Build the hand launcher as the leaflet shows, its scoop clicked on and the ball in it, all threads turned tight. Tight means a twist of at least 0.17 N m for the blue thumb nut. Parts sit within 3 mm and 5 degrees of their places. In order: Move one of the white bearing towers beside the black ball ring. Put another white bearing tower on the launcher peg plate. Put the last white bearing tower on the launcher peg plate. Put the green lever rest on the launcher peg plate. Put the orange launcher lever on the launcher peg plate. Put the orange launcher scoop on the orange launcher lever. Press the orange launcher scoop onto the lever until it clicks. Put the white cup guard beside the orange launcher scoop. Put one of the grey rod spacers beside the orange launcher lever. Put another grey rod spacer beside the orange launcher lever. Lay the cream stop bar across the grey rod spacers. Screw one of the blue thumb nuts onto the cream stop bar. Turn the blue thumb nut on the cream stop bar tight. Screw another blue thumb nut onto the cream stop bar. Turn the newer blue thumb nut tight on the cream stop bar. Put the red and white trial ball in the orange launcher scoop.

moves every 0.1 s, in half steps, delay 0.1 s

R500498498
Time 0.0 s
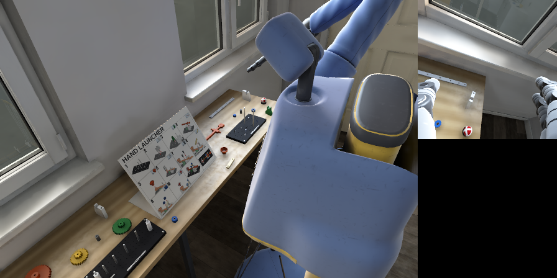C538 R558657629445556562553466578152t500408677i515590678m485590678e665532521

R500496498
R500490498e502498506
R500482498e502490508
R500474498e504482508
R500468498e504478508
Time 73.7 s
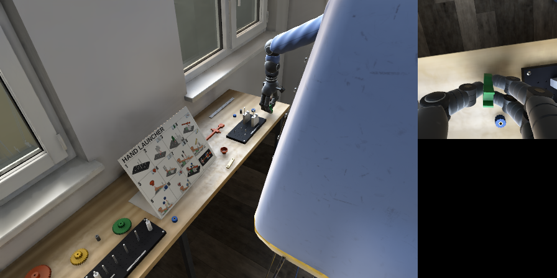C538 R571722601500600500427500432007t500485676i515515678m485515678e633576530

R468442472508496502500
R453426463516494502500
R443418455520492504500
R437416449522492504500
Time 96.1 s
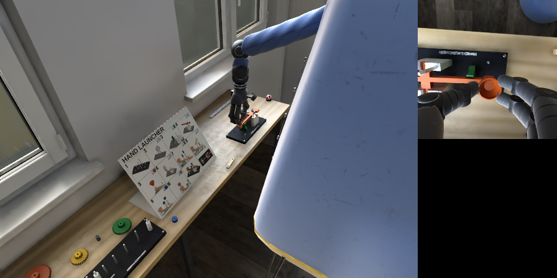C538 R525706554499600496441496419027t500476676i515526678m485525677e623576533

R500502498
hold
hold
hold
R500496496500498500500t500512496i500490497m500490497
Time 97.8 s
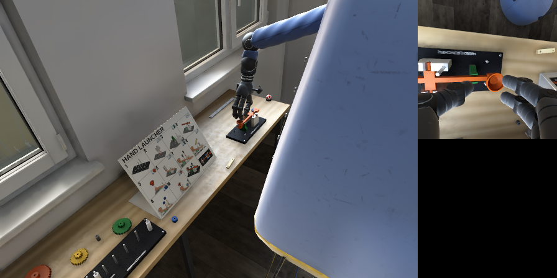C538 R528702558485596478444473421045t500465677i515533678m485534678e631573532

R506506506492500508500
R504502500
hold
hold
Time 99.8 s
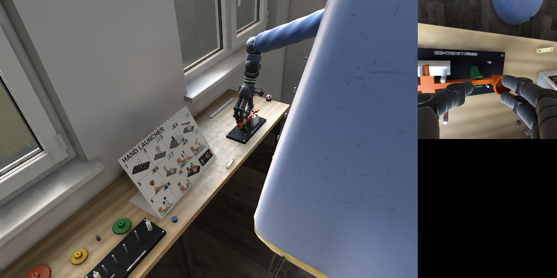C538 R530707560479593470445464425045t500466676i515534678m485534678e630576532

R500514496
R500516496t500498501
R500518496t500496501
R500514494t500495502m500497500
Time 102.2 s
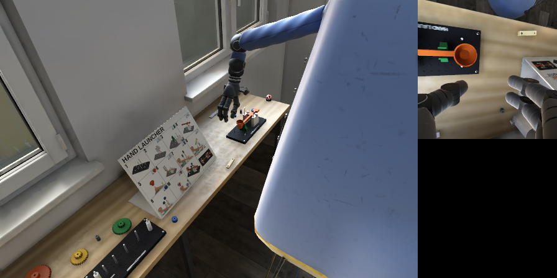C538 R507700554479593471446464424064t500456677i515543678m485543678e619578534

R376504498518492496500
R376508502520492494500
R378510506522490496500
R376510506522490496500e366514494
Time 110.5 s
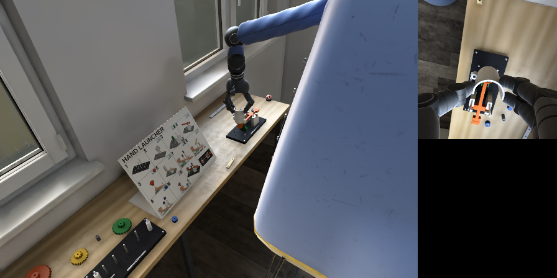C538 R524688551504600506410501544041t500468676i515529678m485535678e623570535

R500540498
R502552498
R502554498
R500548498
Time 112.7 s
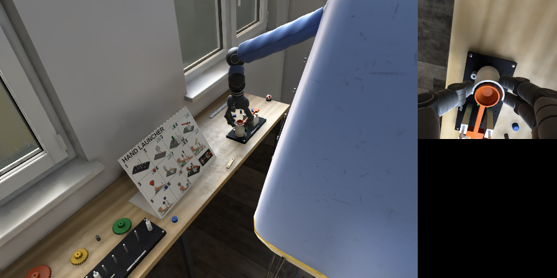C538 R524710551505600507410501543042t500467677i515528677m485535678e618578534

hold
R500500498500498500500t500507498i500495499m500494499
R502498498500496500500t500501500i500499500m500499500
R502496496t500499500i500502500m500502500
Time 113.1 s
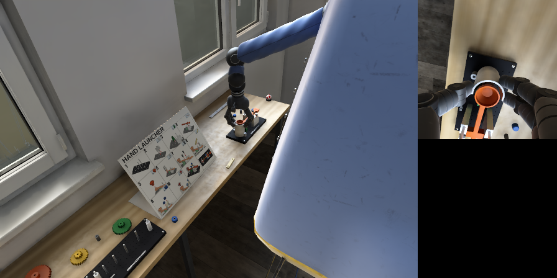C538 R524710551504600507410501543043t500466677i515528677m485535678e618578534

R500494496t500498500i500503500m500503500
R500488498502502500500t500496500i500504500m500503500
R500478498502504500500t500493500i500510500m500506500
R502470502m500505500
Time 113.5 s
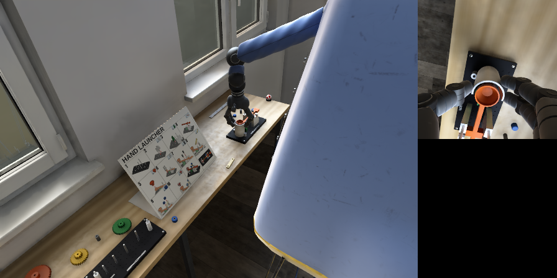C538 R524710551504600508409501542048t500463677i515531678m485538678e619578534

R502464512500506500500m500501500
R509448544504522506500t500499500
R515434578510540512500t500505500i500496501m500496501
R522436598512548516500t500512500i500489501m500489501e540462497
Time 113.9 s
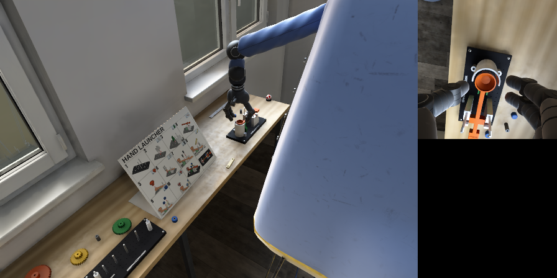C538 R525702556503600509414498550060t500458677i515540678m485541678e622574534

R522450606512550516500t500512500i500488500m500488500
R522470610508550514500t500512500i500487500m500487500
R522494610500548510500t500503499i500497499m500498499
R514526604490548504500t500507498i500495499m500495499
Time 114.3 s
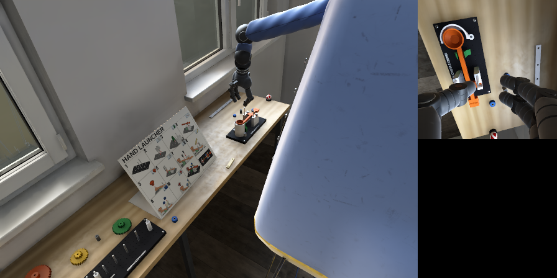C538 R529691580497599516439485578036t500470677i515528678m485530678e629568534

R507552592482546500500t500501500i500499500m500499500e414534513
R503562574484542500500t500506499i500495499m500494499e404538513
R501558558488536500500t500499501i500499500m500499500
R503550534492526498500t500502500i500498500m500498500
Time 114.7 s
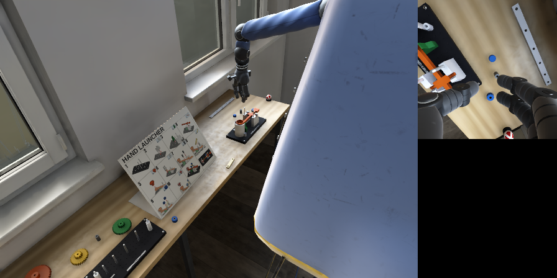C538 R531701601499600505471495596027t500475676i515525678m485526678e614574536

R502538516496516500500t500506498i500495499m500495499
R502522504500506500500t500500501i500501500m500500501
Rt500498501i500501501m500500501
Rm500501501
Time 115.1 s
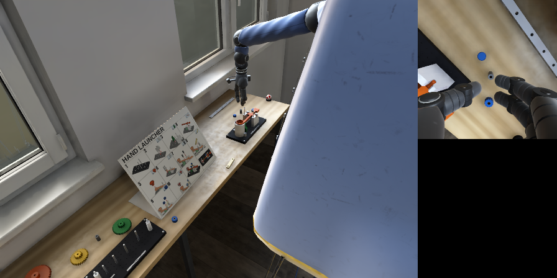C538 R532711607500600500484500599020t500479675i515521677m485522677e604581536

hold
hold
R498510496
R500528496
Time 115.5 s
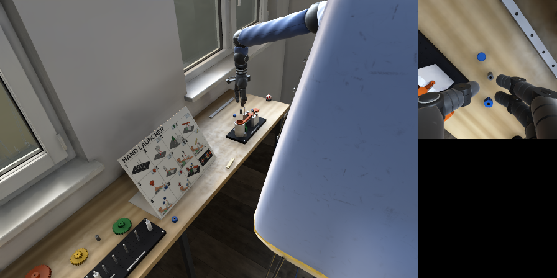C538 R531711607500600500484500599025t500476677i515524678m485524678e604581536

R500544496
R500552496
R500546494
R500530496t500503500i500497500m500497500
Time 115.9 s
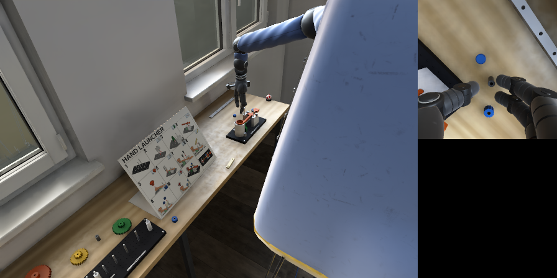C538 R531720607500600500484500599025t500475677i515524678m485524678e599586535

R500516494t500505500i500494500m500494500
R502506496t500505500
R502500498t500505500i500494500m500494500
Rt500505500i500494500m500494500
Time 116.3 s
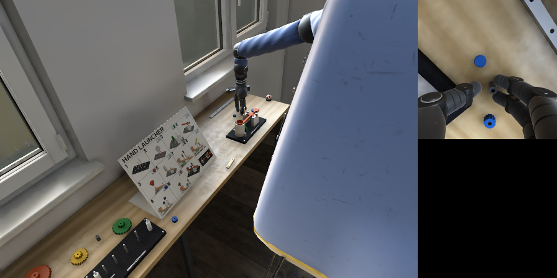C538 R531726606500600500484500599017t500480677i515519678m485519678e597589534

Rt500505500i500494500m500494500
Rt500505500i500494500m500494500
Rt500505500i500494500m500494500
Rt500505500i500494500m500494500
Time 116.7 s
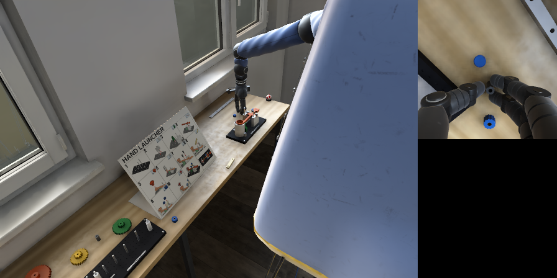C538 R531726606500600500484500599004t500485677i515513679m485513678e597589534

Rt500501499i500498499m500498499
Rt500503498i500497498m500497498
R500492496t500506497i500495497m500495497
R500488496t500507497i500494497
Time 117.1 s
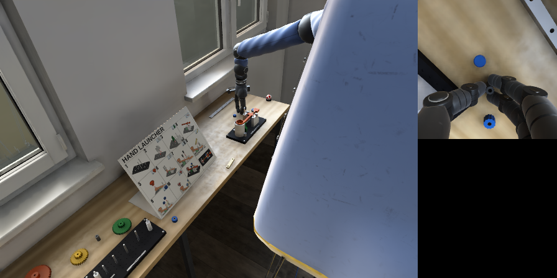C538 R531726606500600500484500599000t500487677i515510678m485509678e597589534

R502482498t500507497m500495498
R502476498
R500480496
hold
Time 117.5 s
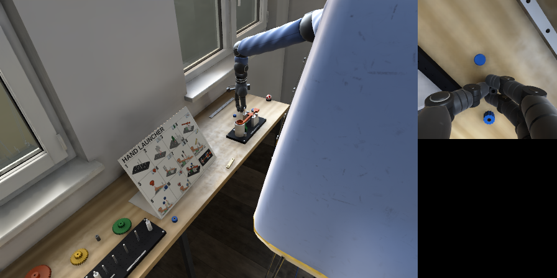C538 R531723607500600501484499599000t500492674i515506676m485506677e599587534

hold
R500488496
R500476492
R502454482500496500500e514476506
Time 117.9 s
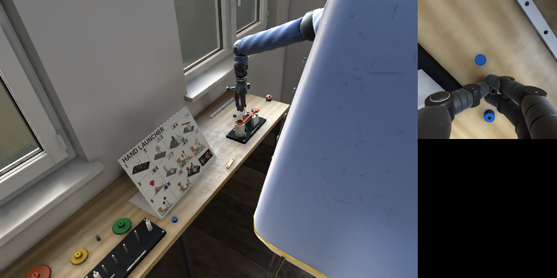C538 R531722606500600500484500599000t500492674i515506676m485506677e599587534

R504432470500490500500
R505414452502484500500
R505408434502482500500
R505416420496480500500t500503499
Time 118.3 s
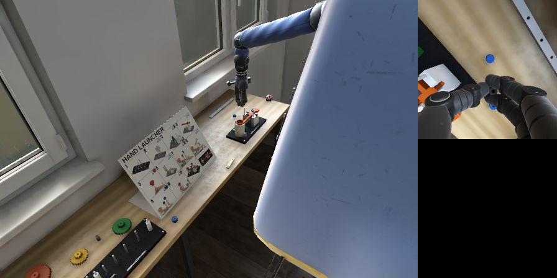C538 R532709600500600502477498597000t500492674i515506676m485506677e611578535

R505430412490480498500
R503448414488484496500
R503464424490486496500m500497499
R503486444492490498500i500497499
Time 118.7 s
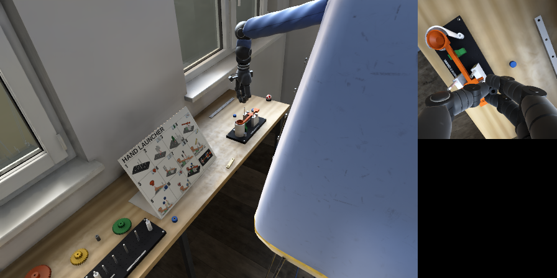C538 R533694582501600499464502593000t500492675i515506676m485506677e622571535

R503502464
R500504482496498500500
hold
R500496496
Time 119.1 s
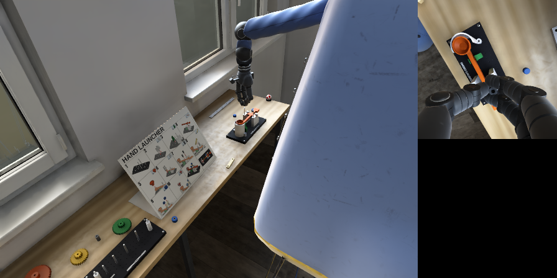C538 R534693574502600495459505591000t500492675i515505676m485506677e625570534

Rt500504499
hold
hold
R502502498m500497499
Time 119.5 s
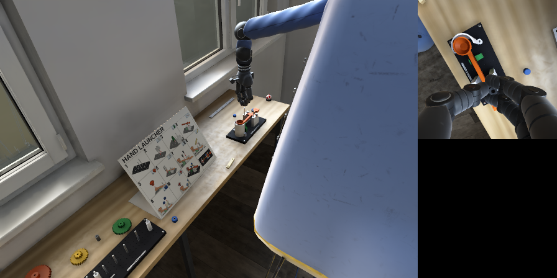C538 R534693574502600495459506591000t500492675i515505676m485506677e625570534

R502506498i500497499
R502506496
R502506496502500498500m500496499e490500502
R500508496t500504498
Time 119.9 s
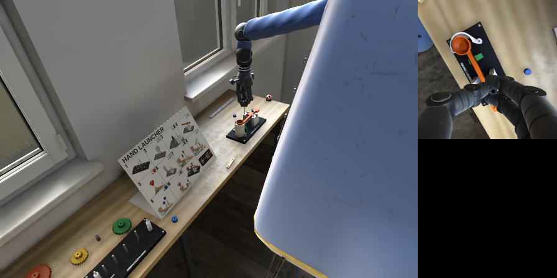C538 R534694574502600495459506591000t500492675i515506676m485506677e625571534

R498506498
R502506498i500496499
R502506498
hold
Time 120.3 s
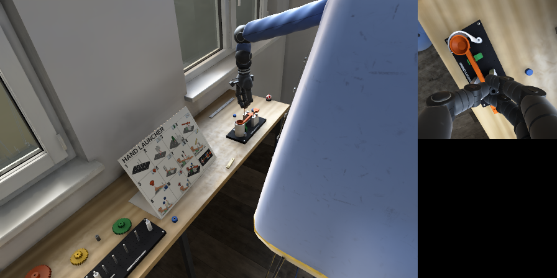C538 R534697574503600495459505591000t500493675i515505676m485505677e623571534

hold
hold
R500510496500500502500
R500526496
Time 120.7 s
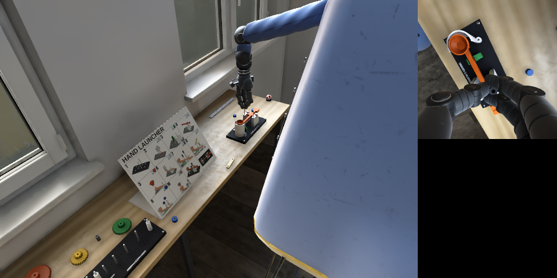C538 R534698574503600495459505591000t500493675i515505677m485505677e623571534

R502532496
R500530498t500503499i500498499m500498499
R498524498t500502500i500499500m500499500
R500518496
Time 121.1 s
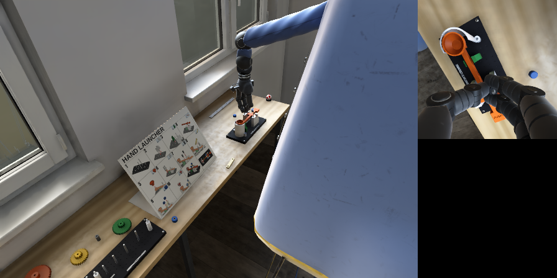C538 R534705574502600495459505591000t500493675i515505677m485504677e622574534

R500510496
R500504496t500503499i500498499m500498499
Ri500497499m500497499
Rt500504498
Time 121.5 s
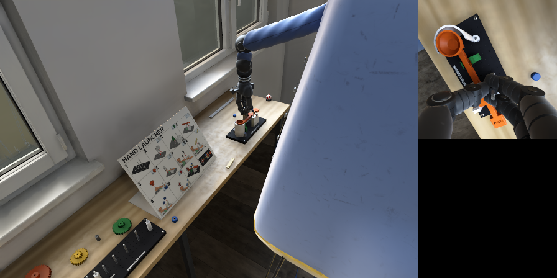C538 R534708574502600495459505591000t500493676i515505677m485505677e621576534

Rt500505498i500496499m500497499
Rm500497499
hold
R500498498500498500500t500500499i500502500m500501500
R500498498500496500500t500492501i500510501m500510501
Rt500487501i500515501m500515501
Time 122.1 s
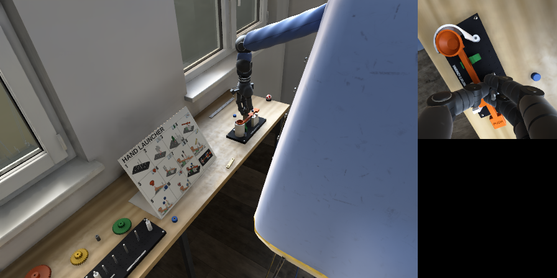C538 R534708574502600495458505591000t500492675i515504677m485504677e621576534

Rt500488501i500516501m500516501
R498494498i500514501m500514501
R498492496i500510501m500511501
R500486496i500502500m500504501
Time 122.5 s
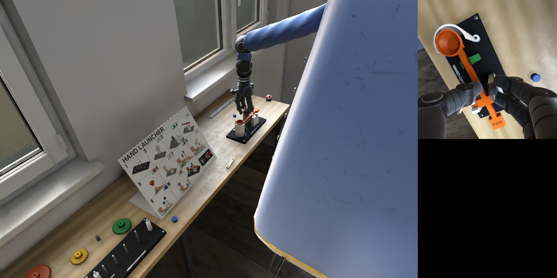C538 R534708574502600495457505590018t500480676i515521678m485520677e621576534

R502476496500502500500i500498500m500499500
R500462492m500497500
R496450482502498502500i500497500m500497500
R479442448510478504500
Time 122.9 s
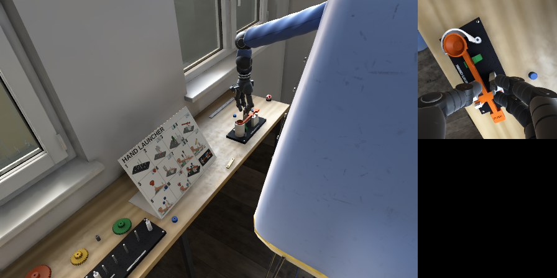C538 R533702573502600496458505591019t500479676i515521678m485521678e623574534

R463442415518456506500t500496500i500503500m500502500
R442456393522448508500e520484498
R434472393526448508500e504496500
R428484395528446508500e490506502
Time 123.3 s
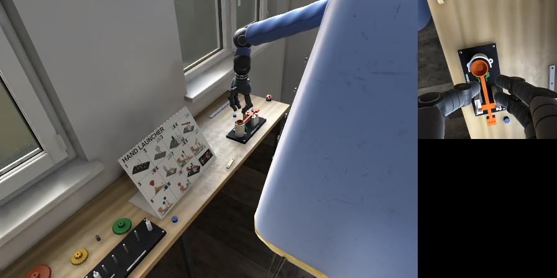C538 R524692555496599510432489572024t500476676i515522678m485523678e629569533

R426490399528448508500t500499500
R426488399526450506500
R426488397524448504500
R424490397518448502500
